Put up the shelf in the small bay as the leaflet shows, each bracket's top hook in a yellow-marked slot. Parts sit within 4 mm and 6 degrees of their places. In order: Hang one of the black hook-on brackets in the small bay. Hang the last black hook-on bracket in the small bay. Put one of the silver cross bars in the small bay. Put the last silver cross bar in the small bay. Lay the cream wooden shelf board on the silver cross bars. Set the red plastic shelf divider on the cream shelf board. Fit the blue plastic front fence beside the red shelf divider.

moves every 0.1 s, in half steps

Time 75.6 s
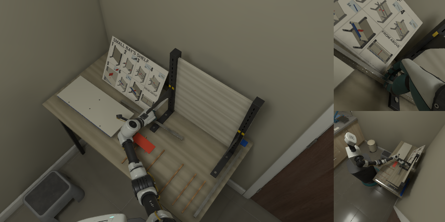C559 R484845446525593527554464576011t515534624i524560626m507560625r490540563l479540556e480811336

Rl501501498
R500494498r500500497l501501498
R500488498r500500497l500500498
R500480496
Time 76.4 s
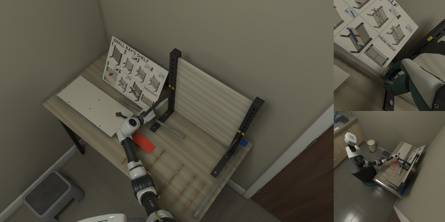C559 R484838446525593527554464576010t515533625i524558626m506559625r490541557l479541552e480811337

R498456498
R498472496
Rr500501499
R500492498
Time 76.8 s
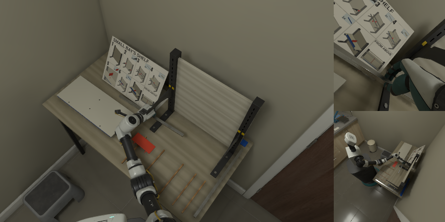C559 R483832446525593527554464576010t515534625i524559626m506559625r490542556l478542551e479810337

hold
hold
R476484503500492502500
R453468510503484506500
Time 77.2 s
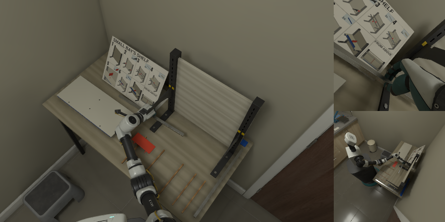C559 R482832446525593527553464577010t515534625i524559626m506559625r490542556l478542551e479810337

R425448515505476507500
R414436519505470507500
R404422522505466509500
R406418522505464509500
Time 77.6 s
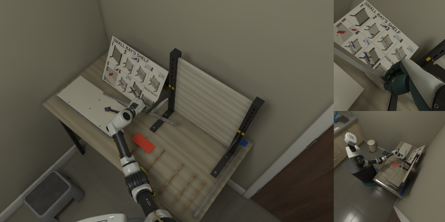C559 R466821451514593533539464585010t515534624i524559626m506559625r490542556l478542551e473804339

R408414522507464507500
R412410523509464505500
R425400526510464499500
R445388525513464492500
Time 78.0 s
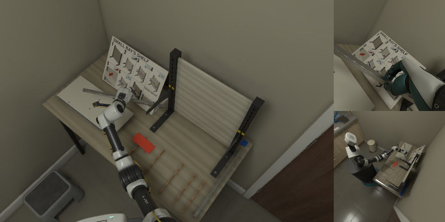C559 R448804456502592540518461590010t515534624i524559626m506559625r490542556l478542551e467794343

R478378519514474484500
R513380510514492480500
R552398496508516485500
R578424482502536498500i499492497m500494497r500501500
